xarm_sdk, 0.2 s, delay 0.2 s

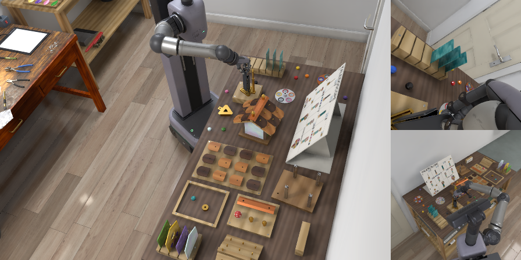R 521 -34 175, 15 3 -99, 7 100 4, 0, tips 12 34 104, 20 44 106, 5 46 105, -9 34 48. Base. Camera 1633 -962 1527, -56 30 -77, 60 79 -13
arm.set_servo_cartesian([521.4, -34.1, 174.9, 177.5, 8.7, 175.3])
arm.set_gripper_position(0)
arm.move_thumb(12.1, 34.0, 104.5)
arm.move_index(20.2, 44.3, 105.6)
arm.move_middle(4.7, 45.9, 104.9)
arm.move_ring(-8.6, 34.4, 47.8)
base.move(0.0, 0.0, 0.0)

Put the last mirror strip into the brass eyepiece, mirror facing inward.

arm.set_servo_cartesian([520.8, -33.6, 169.8, 177.5, 8.6, 174.8])
arm.move_thumb(13.8, 45.9, 100.0)
arm.move_index(18.6, 38.1, 103.3)
arm.move_middle(4.5, 40.8, 102.5)
arm.move_ring(-8.6, 34.8, 47.7)
